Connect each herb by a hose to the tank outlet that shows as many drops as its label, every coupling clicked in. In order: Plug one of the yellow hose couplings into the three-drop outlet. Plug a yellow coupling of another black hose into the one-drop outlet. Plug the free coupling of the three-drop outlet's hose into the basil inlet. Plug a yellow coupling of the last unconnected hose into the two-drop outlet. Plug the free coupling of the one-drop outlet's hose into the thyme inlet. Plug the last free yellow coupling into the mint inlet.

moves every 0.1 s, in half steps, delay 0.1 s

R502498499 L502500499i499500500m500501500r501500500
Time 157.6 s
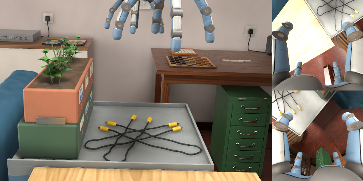C517 R499545619496600496505504600195t500390679i609500679m500609679r391500679e575490696 L517529463498600501486498599196t500610679i610500679m500390679r390500679e547472561

R504500505 Lt500494500i494500500m500506500r506500500
R505500514501502502500 Lt500488500i488500500m500512500r512500500
R507504530502506506500 Lt500489500i488500500m500512500r512500500
R508508548503510510500 L503500500t500491500i489500500m500511500r511500500
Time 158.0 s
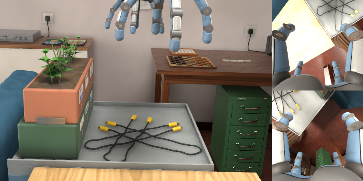C517 R499545622494600497507504600195t500390679i609500679m500609679r391500679e577490698 L517529463498600501486498599178t500599679i599500679m500401679r401500679e547472561

R513510568504514512500e548510544 L504500502t500494500i489500500m500511500r511500500
R515512581505516514500e557506550 L502500503t500495500i489500500m500511500r511500500
R514514587503516515500e561512549 L502502503t500495500i489500500m500511500r511500500
R514514587503516515500e559514543 L502502503t500493500i489500500m500511500r511500500
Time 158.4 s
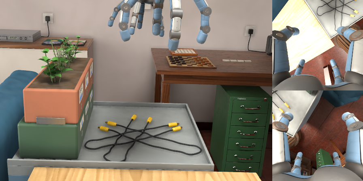C517 R501549640483599501518502598195t500390679i609500679m500609679r391500679e590492709 L517529464498600501486498599158t500592679i586500679m500414679r414500679e547473562

R513512585505518514500 L501502502t500492500i489500500m500511500r511500500
R514514584505518514500 Lt500491500i489500500m500511500r512500500
R512512578505516514500e559518533 L502502499t500491500i489500500m500512500r512500500
R511510569505512514500e552514527 L503502500t500491500i488500500m500512500r512500500
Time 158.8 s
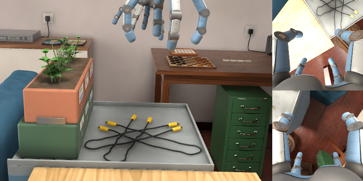C517 R503552659473596506530502595195t500390679i609500679m500609679r391500679e604496718 L517530465498600501486498599135t500581679i573500679m500427679r428500679e547473562

R509508553504510509500e535508517 Lt500491500i488500500m500512500r512500500
R506506532502508506500 L502500499t500491500i488500500m500512500r512500500
R503500515 L500500497t500491500i488500500m500512500r512500500
Lt500489500i488500500m500512500r512500500
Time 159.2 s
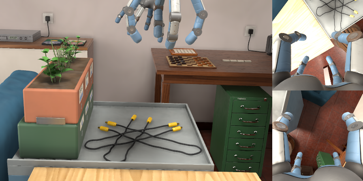C517 R504553667469595509535503594195t500390679i609500679m500609679r391500679e611498721 L517530466498600501486498599109t500570679i559500679m500441679r441500679e547473563

Lt500488500i487500500m500513500r513500500
Lt500488500i487500500m500513500r513500500
Lt500487500i487500500m500513500r513500500
Lt500487500i487500500m500513500r513500500
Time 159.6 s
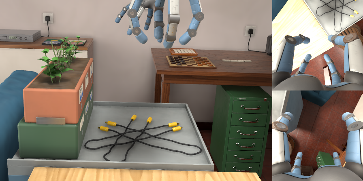C517 R504553667469595509535502594195t500390679i609500679m500609679r391500679e611498721 L517530465498600501486498599080t500555679i544500679m500456679r456500679e547473563

Lt500487500i487500500m500513500r513500500
R505496496 L504498495t500487500i487500500m500513500r513500500
Lt500487499i494500499m500506499r506500499
R502496496 Lt500487499i494500499m500506499r506500499
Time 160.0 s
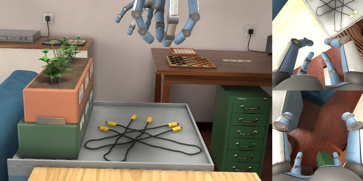C517 R505553667469595509535502594195t500390679i609500679m500609679r391500679e611497721 L517530465498600501486498599049t500539679i530500679m500470679r470500679e547473563

Lt500493500i498500499m500502499r502500499
Lt500492496i482500493m500518493r518500493
Lt500498500i498500500m500501500r501500500
Lt500497499i496500499m500504499r504500499
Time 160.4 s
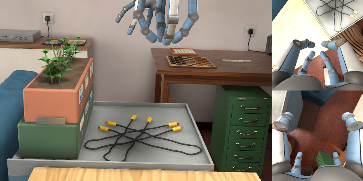C517 R504553667469595509535502594195t500390679i609500679m500609679r391500679e611497721 L517530465498600501486498599028t500528677i520500676m500480676r481500676e547473563

Lt500485493i483500489m500517489r517500489
Lt500500501i504500502m500496502r496500502
Lt500499500i498500500m500502500r502500500
L502500496t500493496i490500494m500510494r510500494
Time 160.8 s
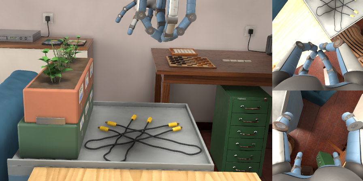C517 R505553667469595509535502594195t500390679i609500679m500609679r391500679e611497721 L517530465498600501486498599024t500525677i519500675m500481675r482500675e547473563

L504500495497502500500t500502501i503500501m500497501r496500501
L504500492497504500500t500504504i511500505m500489505r489500505
L504502492497504500500
L503502490494504499500
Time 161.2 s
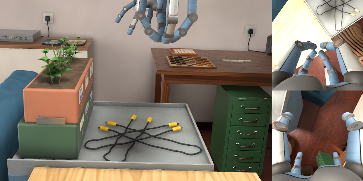C517 R505553667469595509535502594195t500390679i609500679m500609679r391500679e611497721 L517530464498600500488500599030t500526679i524500678m500476678r476500678e547474563

L503500490494506499500m500497501
L505500489493506498500e501520504
L505502486492508499500e500530503
L505502486492510499500
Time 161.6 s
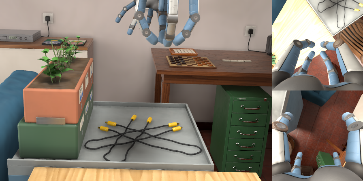C517 R505553667469595509535502594195t500390679i609500679m500609679r391500679e611497721 L518530462499600494493506600034t500527679i527500679m500473679r474500679e548478564

L507500485489510498500
L505498484488510497500
L505500484488510497500e499536506
L505500484488512497500e502538503
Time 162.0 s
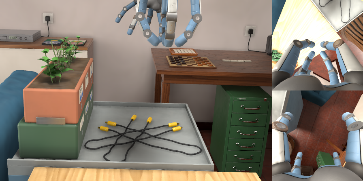C517 R505553667469595509535502594195t500390679i609500679m500609679r391500679e611497721 L518530459500599486501514599034t500527679i527500679m500473679r474500679e548483565

L506500481486514495500e505538506
L506496481484516495500e506540505
L506494481484516495500e506542505
L506496481482516493500e509544508
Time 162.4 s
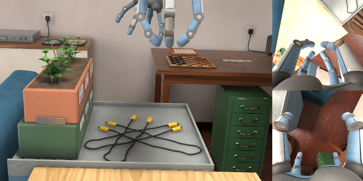C517 R505553667469595509535502594195t500390679i609500679m500609679r391500679e611497721 L519530455502597474513525596034t500527679i527500679m500473679r474500679e550491567

L505494479482516493500e508546504
L505490479481518491500e510548503
L505490479481520491500e512548506
L504490482480520490500e514552505
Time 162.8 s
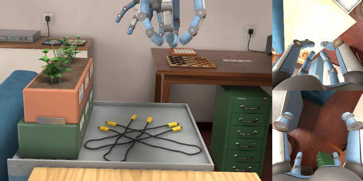C517 R505553667469595509535502594195t500390679i609500679m500609679r391500679e611497721 L520528450503592461528537589034t500527679i527500679m500473679r474500679e552501568

L501486482479520488500e515552507
L500484483479522488500e516554505
L501484484478522487500e519554506
L499480486475522486500e521558502
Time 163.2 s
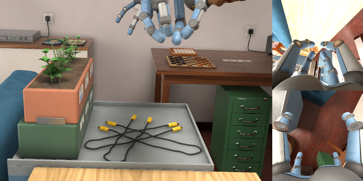C517 R505553667469595509535502594195t500390679i609500679m500609679r391500679e611497721 L520524447504584446546547576034t500527679i527500679m500473679r474500679e555512569

L498478487475524486500e523562501
L497478490475524483500e523560498
L498476491475524483500e524562495
L495474494474524482500e526562495
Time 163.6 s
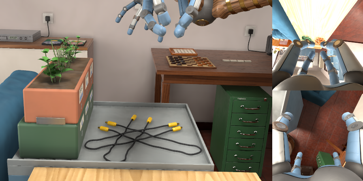C517 R505553667469595509535502594195t500390679i609500679m500609679r391500679e611497721 L519519445502572431564552556034t500527679i527500679m500473679r474500679e560524569

L493472498473526480500e528562494
L491472502472526479500e531564492
L491470504472524479500e532564489
L490468507471524477500e532562486
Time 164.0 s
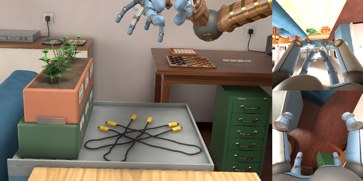C517 R505553667469595509535502594195t500390679i609500679m500609679r391500679e611497721 L516512445498556417581550531034t500527679i527500679m500473679r474500679e566537567

L489468513469524475500e534562485
L486468518471524477500e537562483
L484468522469522478500e536562478
L485468526469520481500e538562474
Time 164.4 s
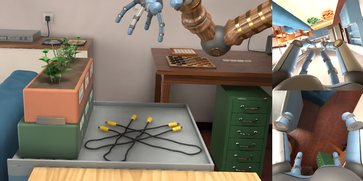C517 R505553667469595509535502594195t500390679i609500679m500609679r391500679e611497721 L513504449490537408592538505034t500527679i527500679m500473679r474500679e574550564

L482470533472520486500e536560471
L478472541476520495500e534558465
L474478549482520509500e530558456
L470486557495518526500e521550450
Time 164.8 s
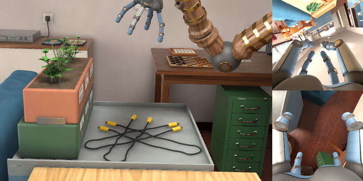C517 R505553667469595509535502594195t500390679i609500679m500609679r391500679e611497721 L507497458477520405593534485034t500527679i527500679m500473679r474500679e581563557

L469498555509514543500e507538452
L469508550521510549500e498526457
L473514545529508550500e492518462
L475516543533508548500e490512465
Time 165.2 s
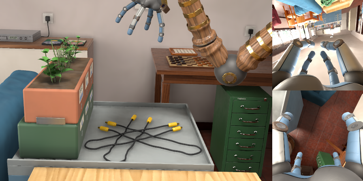C517 R504553667469595509535502594195t500390679i609500679m500609679r391500679e611497721 L499498471463521410575564484034t500527679i527500679m500473679r474500679e582570547

L478518544535506544500e491510467
L480522544535504541500e491508467
L480526547538504539500e491510467
L481528549539506536500e488508467
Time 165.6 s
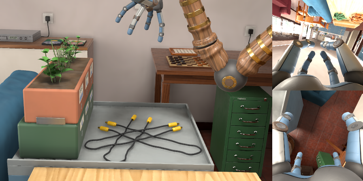C517 R505553667469595509535502594195t500390679i609500679m500609679r391500679e611497721 L494504482452530418550587502034t500527679i527500679m500473679r474500679e581572540

L482530553539506533500e490508465
L481532556541506529500e489508461
L480530554539510523500e487506455
L481526549533514518500e486506453
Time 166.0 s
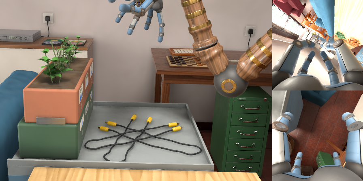C517 R505553667469595509535502594195t500390679i609500679m500609679r391500679e611497721 L489511495440539430531592525034t500527679i527500679m500473679r474500679e579574531

L481520541525516511500e484504455
L482512536519518506500e482500456
L482508530514522502500e482498456
L485506526510524500500e484500455
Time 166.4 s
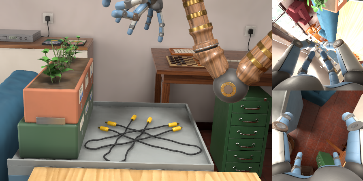C517 R505553667469595509535502594195t500390679i609500679m500609679r391500679e611497721 L484515505430545445530589534034t500527679i527500679m500473679r474500679e576576522

L488502524506524498500e484498452
L489502523502526496500e486498453
L491504522499526496500e488498454
L494506522499526496500e490498453
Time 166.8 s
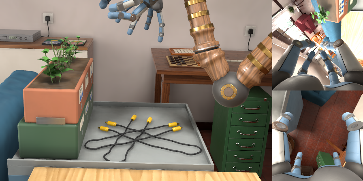C517 R505553667469595509535502594195t500390679i609500679m500609679r391500679e611497721 L481517512422547459538588529034t500527679i527500679m500473679r474500679e574576512

L497508522498526494500e490498453
L498510524497528492500e493498453
L499510523495528494500e494498455
L501512522494528492500e494496455
